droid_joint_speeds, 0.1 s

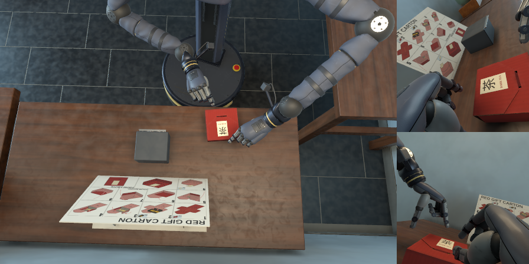R joints 22 17 -79 102 -67 -37 112, 414 164 84, 47 69 -55, 62 18 76, 5, tips 15 33 124, 16 62 125, 7 43 74, -10 41 66, -21 39 59. L joints 83 76 -115 104 112 -13 -38, 501 311 72, 16 -13 -98, -73 65 -21, 63, tips 15 7 124, 17 -97 127, 7 -44 74, -10 -40 66, -22 -39 60. Torso joints 720. Camera 777 234 1075, -23 -8 -97, -33 94 0

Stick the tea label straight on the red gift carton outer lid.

[0.18, 0.42, 0.13, 0.45, 0.46, 0.06, -0.19, 0.95, 0.000, 0.000, 0.000, 0.000, 0.000, 0.000, 0.000, 0.000, 0.000, 0.000, 0.000, 0.000, 0.000, 0.000, 0.000, 0.08, 0.53, 0.20, 0.18, 0.34, -0.43, -0.46, 0.35, 0.000, 0.000, 0.000, 0.000, 0.000, 0.000, 0.000, 0.000, 0.000, 0.000, 0.000, 0.000, 0.000, 0.000, 0.000, 0.012]
